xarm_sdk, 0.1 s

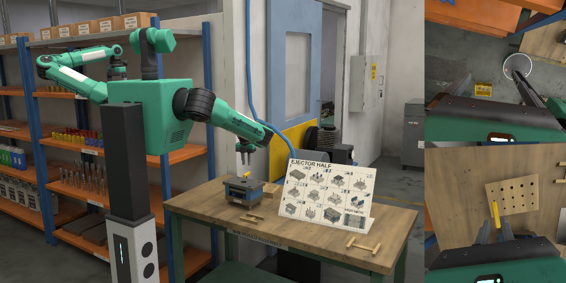R 711 -82 184, 9 1 -100, 12 -99 0, 25. L 301 504 642, 0 0 -100, 0 -100 0, 110. Base. Camera -1069 -1122 773, 79 57 -22, 58 -82 -4
right.set_servo_cartesian([711.4, -81.6, 184.2, -179.9, -5.1, 6.9])
right.set_gripper_position(197)
left.set_servo_cartesian([300.9, 504.4, 642.2, 179.9, 0.1, 0.0])
left.set_gripper_position(850)
base.move(0.0, 0.0, 0.0)

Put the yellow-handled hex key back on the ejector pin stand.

right.set_servo_cartesian([710.8, -81.7, 215.6, -179.8, -4.9, 6.9])
left.set_servo_cartesian([300.8, 504.3, 642.4, 180.0, 0.1, 0.0])
base.move(0.0, 0.2, 0.0)
